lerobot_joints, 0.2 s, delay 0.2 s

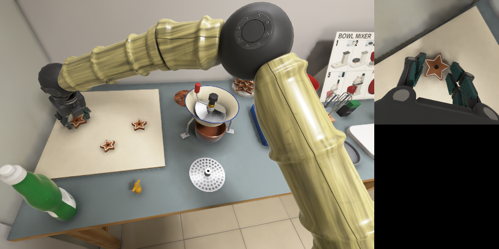R joints 124 0 48 78 122 47 38, 884 178 42, 35 15 -92, 40 -92 0, 59. Torso joints 542. Base. Camera 314 38 555, 55 -35 -76, -45 -89 8
{"j1.pos": 124.0, "j2.pos": 0.5, "j3.pos": 48.2, "j4.pos": 77.7, "j5.pos": 121.7, "j6.pos": 46.7, "j7.pos": 38.3, "grip.pos": 53, "t1.pos": 541.6, "forward.pos": 0.0, "left.pos": 0.0, "turn_left.pos": 0.0}

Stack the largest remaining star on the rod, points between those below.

{"j1.pos": 123.8, "j2.pos": 0.5, "j3.pos": 48.0, "j4.pos": 77.9, "j5.pos": 121.4, "j6.pos": 46.4, "j7.pos": 38.5, "grip.pos": 53, "t1.pos": 541.6, "forward.pos": 0.0, "left.pos": 0.0, "turn_left.pos": 0.0}
